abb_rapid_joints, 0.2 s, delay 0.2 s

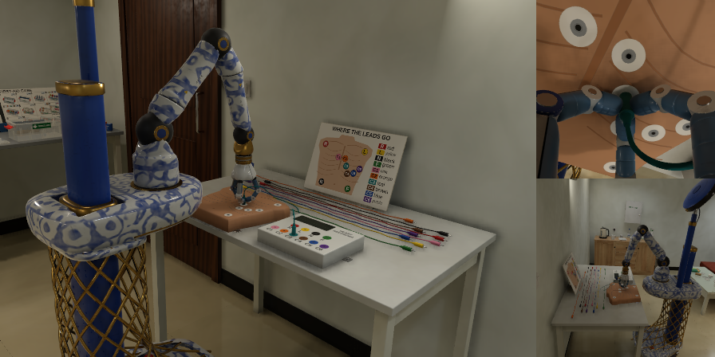R joints 10 34 3 132 -7 14 89, 392 -46 56, 1 -1 -100, -1 -100 1, 7, tips 0 -12 132, 11 7 132, -9 5 131. Torso joints 591. Base. Camera -717 -1221 614, 70 66 -28, 69 -72 3
MoveAbsJ [10.1,33.6,2.5,131.9,-6.7,14.1,89.2], vmax, fine, tool0;
g_MoveTo 7.3;
Set_thumb [0.0,-12.0,131.6];
Set_index [10.8,6.9,131.9];
Set_middle [-8.9,5.0,131.4];
Set_torso [590.6];
Set_base [0.0,0.0,0.0];

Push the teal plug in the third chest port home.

MoveAbsJ [9.9,34.0,2.3,131.8,-6.7,13.9,89.2], vmax, fine, tool0;
g_MoveTo 27.2;
Set_thumb [0.0,-21.8,133.0];
Set_index [19.2,11.5,132.8];
Set_middle [-20.0,11.1,132.4];
Set_base [0.0,-0.1,0.0];
